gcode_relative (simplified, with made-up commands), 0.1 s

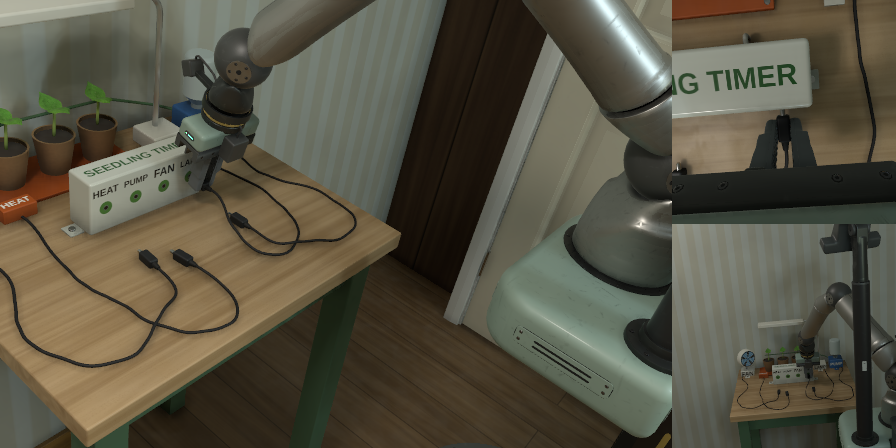R 578 304 829, 26 1 -97, 2 -100 0, 13. Camera -85 917 1390, 46 -69 -56, -74 -64 18

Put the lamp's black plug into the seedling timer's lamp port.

G91 G1 X3.3 Y0.2 Z0.5 A0.0 B0.0 C0.0 S0.0
